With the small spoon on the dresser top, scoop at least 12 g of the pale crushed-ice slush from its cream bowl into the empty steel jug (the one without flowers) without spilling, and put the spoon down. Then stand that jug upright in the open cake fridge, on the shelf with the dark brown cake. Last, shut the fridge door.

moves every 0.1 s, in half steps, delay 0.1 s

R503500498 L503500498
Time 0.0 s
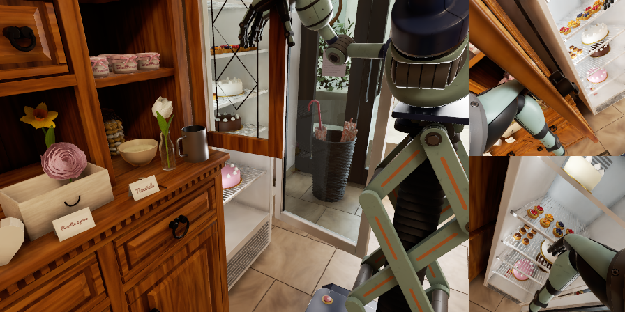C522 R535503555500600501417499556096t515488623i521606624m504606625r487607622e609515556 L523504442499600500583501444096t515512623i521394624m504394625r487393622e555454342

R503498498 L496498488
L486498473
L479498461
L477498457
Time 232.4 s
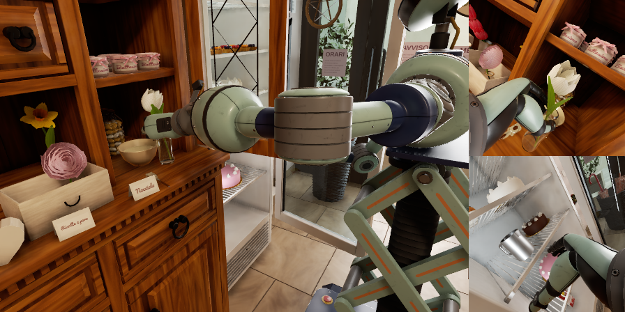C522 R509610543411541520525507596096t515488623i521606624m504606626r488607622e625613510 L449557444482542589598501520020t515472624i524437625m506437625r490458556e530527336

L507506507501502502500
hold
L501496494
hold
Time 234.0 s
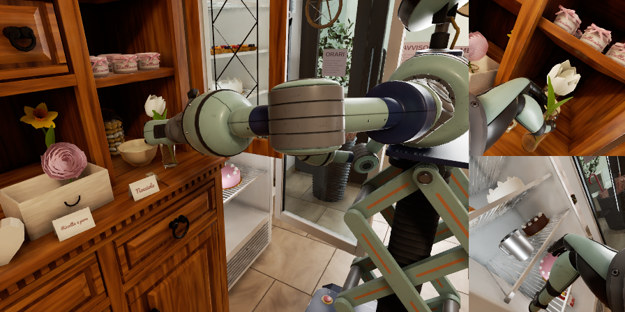C522 R509609543411541520525507597096t515488623i521606624m504606626r488607622e625613510 L450561446497542591600501503020t515472624i524437625m506437625r490458556e528525338

L501498494498516501500
L501500494500514500500
L502498496500510500500
L501498494500506500500
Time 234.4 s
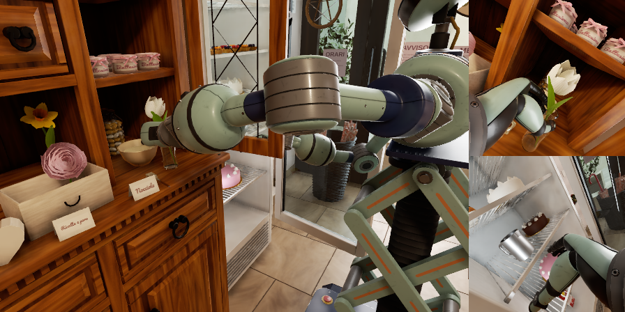C522 R509609543411541520525507596096t515488623i521606624m504606626r488607622e625613510 L450562446508542590600501491020t515472624i524437625m506437625r490458556e527519342

hold
L504496495
hold
hold
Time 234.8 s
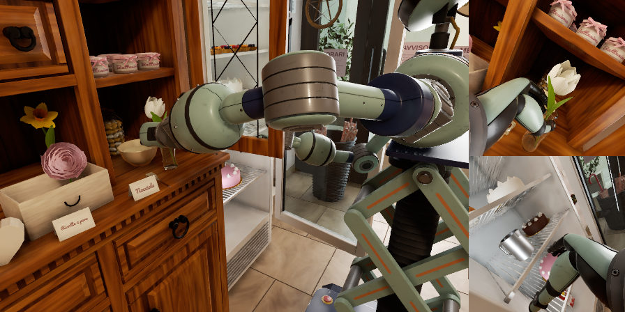C522 R509609543411541520525507596096t515488623i521606624m504606626r488607622e625613510 L450562446509542590599501489020t515472624i524437625m506437625r490458556e527518343

hold
hold
L502500496
L504504495
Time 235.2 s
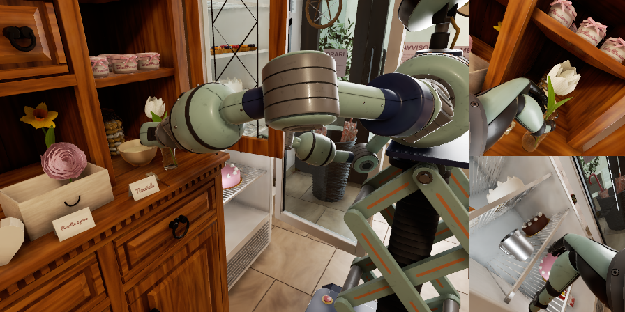C522 R509609543411541520525507596096t515488623i521606624m504606626r488607622e625613510 L450562446509542590599501489020t515472624i524437625m506437625r490458556e527517343

L504506495
L502506496
L502508496
L505494497
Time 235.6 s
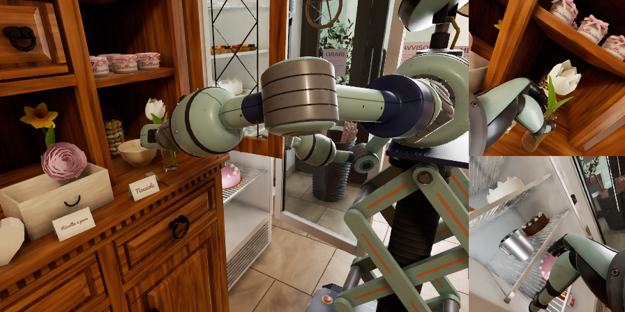C522 R509609543411541520525507597096t515488623i521606624m504606626r488607622e625613510 L450564446509542590599501489020t516472624i524437625m506437625r490458556e527519342

hold
hold
hold
L504496495
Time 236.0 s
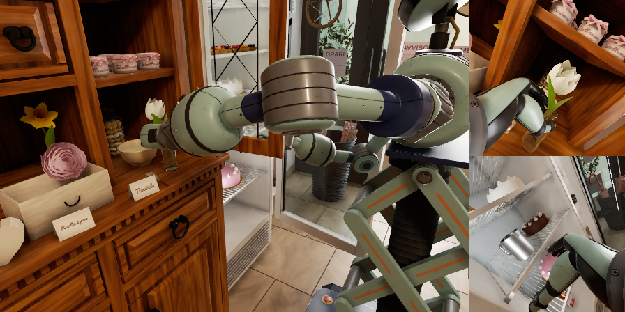C522 R509610543411541520525507596096t515488623i521606624m504606626r488607622e625613510 L450563446509542590599501489020t516472624i524437625m506437625r490458556e527519342

hold
hold
Lt500483495m500509496r500499500
hold
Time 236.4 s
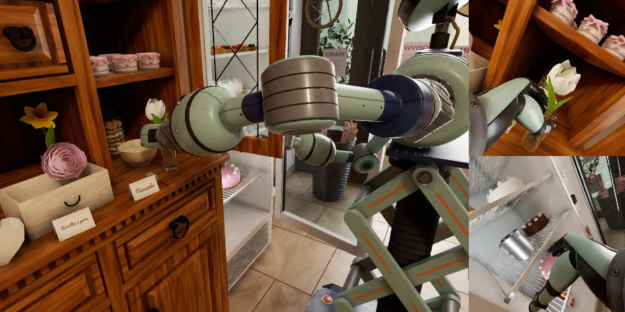C522 R509609543411541520525507597096t515488623i521606624m504606626r488607622e625613510 L450563446509542590599501489020t516472624i524437625m506437625r490457556e527519342

hold
hold
hold
hold
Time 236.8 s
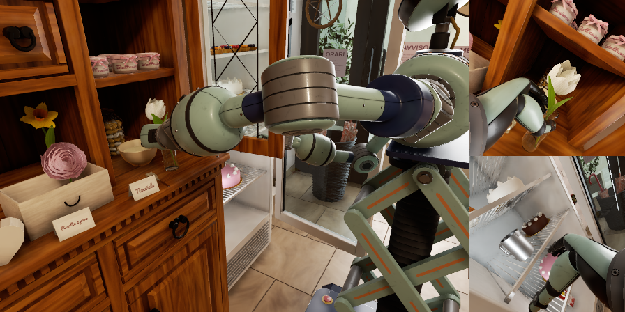C522 R509609543411541520525507597096t515488623i521606624m504606626r488607622e625613510 L450563446509542590599501489020t516472624i524437625m507438625r490457556e527519342

hold
hold
hold
hold
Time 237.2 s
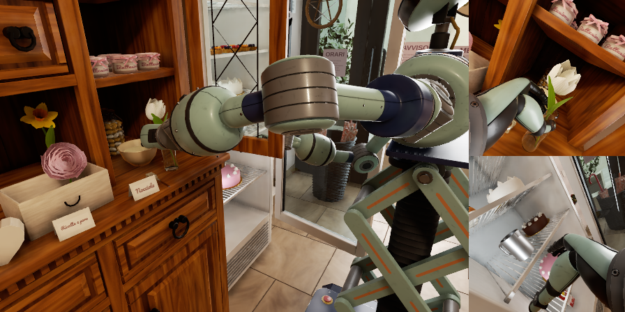C522 R509609543411541520525507597096t515488623i521606624m504606626r488607622e625613510 L450563446509542590599501489020t516472624i524437625m507438625r490457556e527519343

hold
hold
hold
hold
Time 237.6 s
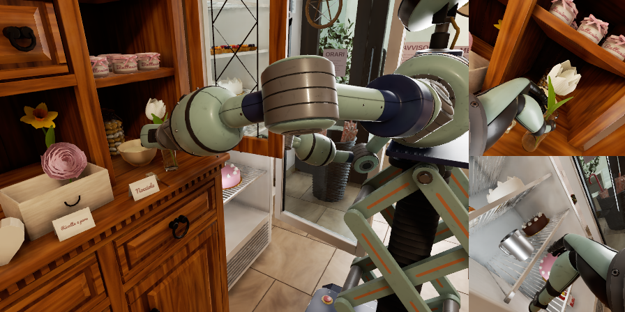C522 R509609543411541520525507597096t515488623i521606624m504606626r488607622e625613510 L450563446509542590599501489020t516472624i524437625m507438625r490457556e527519343

hold
hold
hold
hold
